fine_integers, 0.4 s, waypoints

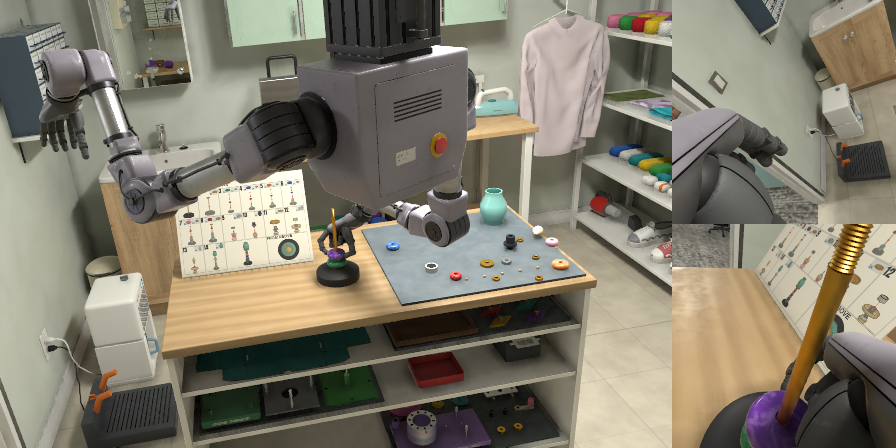R 450 -190 73, -15 35 -93, 95 31 -4, 35, tips 15 12 112, 24 79 112, 5 45 63, -12 42 56, -28 40 51. L 593 424 535, 0 0 -100, -100 0 0, 96, tips 15 12 123, 26 -105 124, 5 -106 125, -16 -106 122, -40 -102 103. Base. Camera -851 791 901, 73 -55 -41, -63 -77 -8
44956,-18977,7268,-16470,-22558,-2791,3505,1538,1179,11198,2378,7909,11240,500,4460,6280,-1169,4193,5593,-2764,3969,5139,59265,42445,53503,-22213,22215,-3,9600,1501,1197,12309,2592,-10542,12444,500,-10618,12530,-1612,-10640,12165,-3972,-10203,10318,0,0,0

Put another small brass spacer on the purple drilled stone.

45114,-19316,7429,-16479,-22550,-2781,3937,1538,841,11778,2392,8296,11888,500,4360,6880,-1169,4093,6093,-2764,3869,5539,59255,42453,53494,-22217,22207,-6,9600,1500,1194,12310,2592,-10540,12445,500,-10616,12531,-1612,-10640,12165,-3972,-10202,10319,1,6,-1
